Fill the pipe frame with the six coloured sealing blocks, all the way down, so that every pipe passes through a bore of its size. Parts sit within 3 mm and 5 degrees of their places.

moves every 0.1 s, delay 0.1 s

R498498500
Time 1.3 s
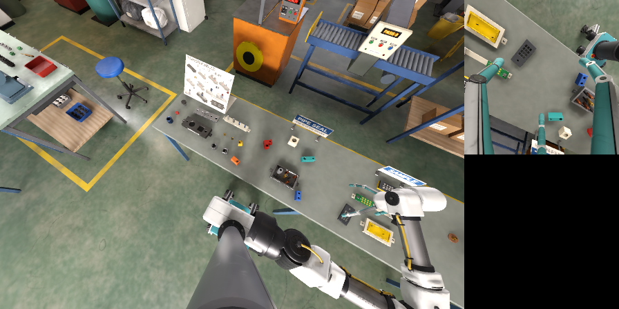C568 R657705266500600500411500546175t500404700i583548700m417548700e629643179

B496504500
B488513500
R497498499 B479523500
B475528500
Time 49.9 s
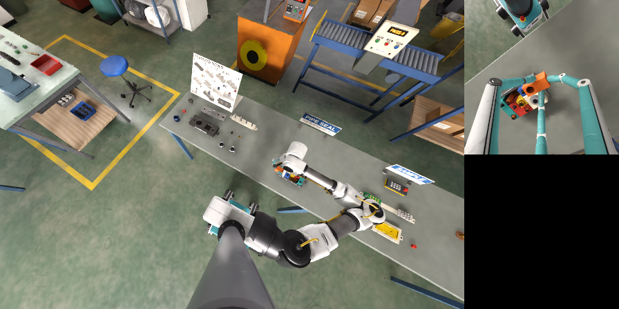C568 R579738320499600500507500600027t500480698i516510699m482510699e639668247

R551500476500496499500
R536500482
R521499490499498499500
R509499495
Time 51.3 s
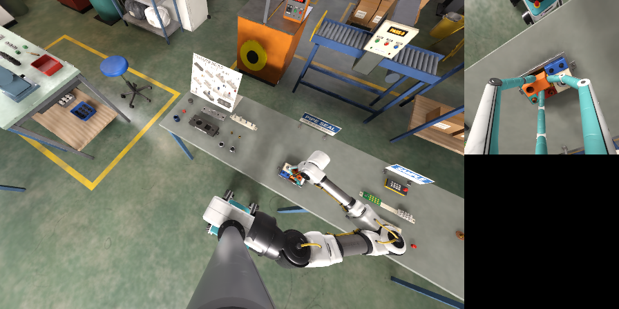C568 R598740312501600501500499600027t500480698i516509699m482510699e641665232

R498514500
R498513499
R499510500
hold
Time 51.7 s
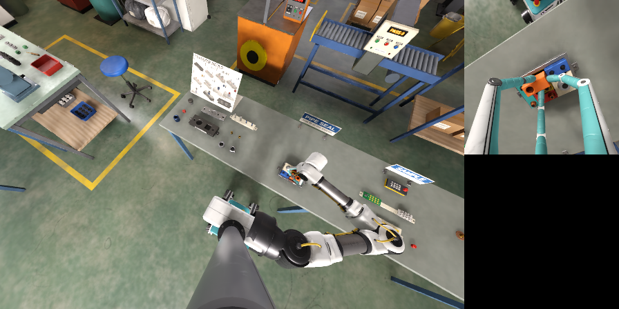C568 R597745312501600501500499600027t500479698i517509698m482509698e641667232

hold
hold
R498501500t500511497i488492496m514491495
Rt500504499i496497499m505497499
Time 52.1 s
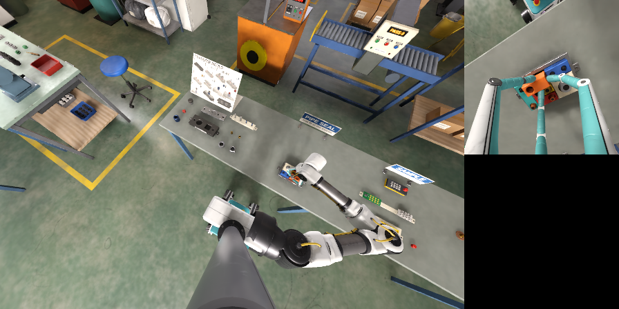C568 R598746312501600501500499600028t500479698i517509698m482509698e641668232

R498502500t500499500i501500500m499500500
R499500500t500499500i501501500m499501500
R499498499t500499500i502501500m499501500
R499495499t500498500m499501500
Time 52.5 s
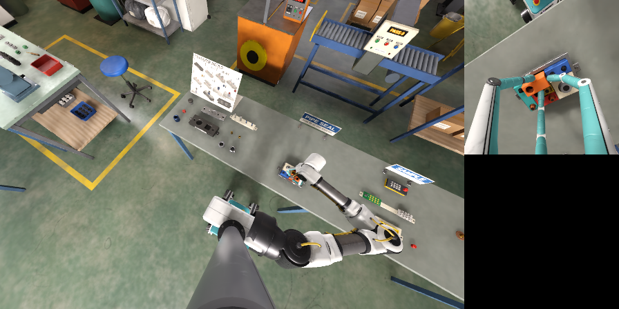C568 R597747312501600501500499600032t500477699i518510699m479511699e641668232

R498490499t500494500i506503500m496502500
R499483499t500487500i511507500m490506500
R503469497t500484500i515509500m486509500
R510456493t500482500i517510500m484510500
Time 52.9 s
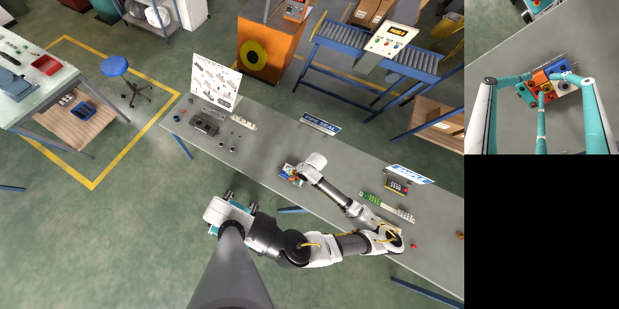C568 R598742312501600501500499600056t500464699i529516699m470517699e641666231

R523446484t500483500i516510500m484510500
R534443477t500483500i516510500m484509500
R545447470499500500500t500483500i516509500m485509500
R549455467t500483500i516509500m485509500
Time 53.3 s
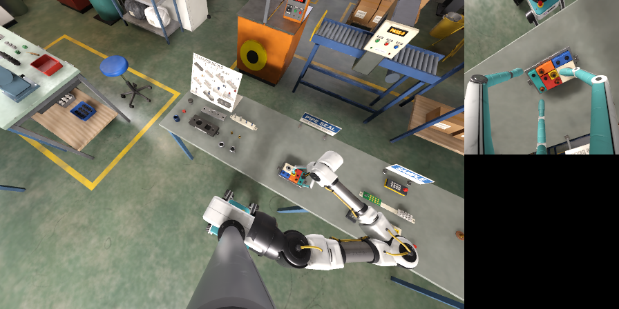C568 R608724306501600502500498600102t500442699i549528699m451528699e642657220

R545469470t500483500i516509500m485509500
R536483475499500501500t500483501i515509500m484509500
R523493484t500483501i515509500m485509500
R512498492t500483500i515509500m485509500
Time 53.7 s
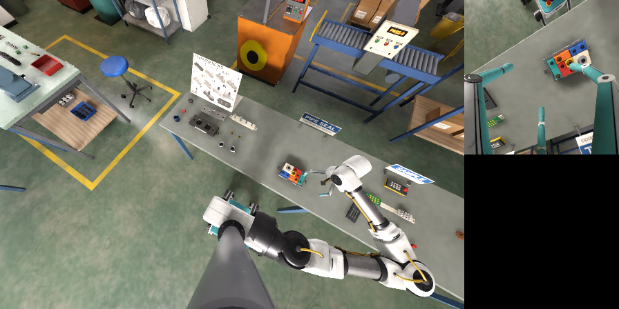C568 R622716297500600501500499600148t500419700i569540700m431540700e641653207

R504499497t500485500i514508500m486508500
hold
hold
Rt500499500
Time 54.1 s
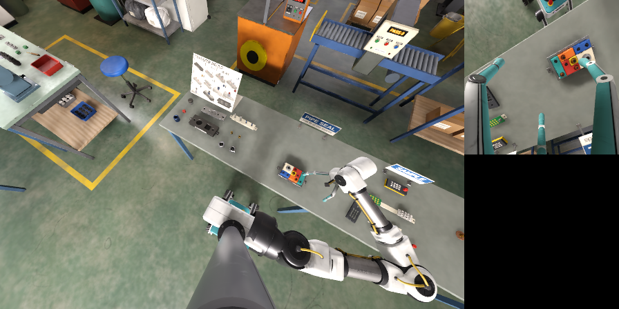C568 R623716296500600501500499600175t500404700i583548699m417548700e640653206

hold
hold
hold
hold
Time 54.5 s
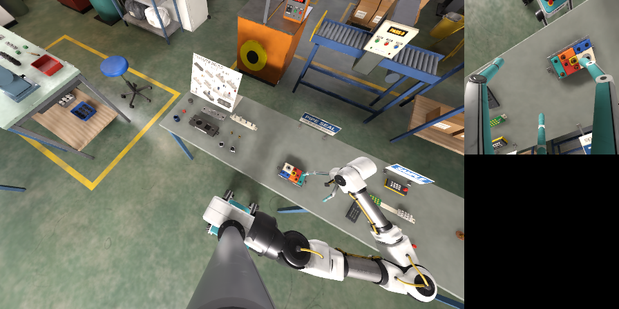C568 R623716296500600500500500600175t500404700i583548699m417548700e640653206

hold
hold
hold
hold
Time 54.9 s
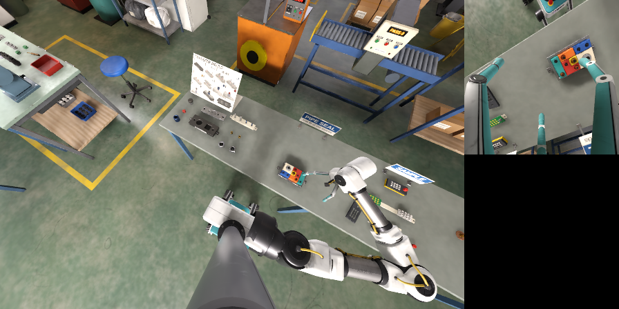C568 R623717296500600500500500600175t500404700i583548699m417548700e640653206

done
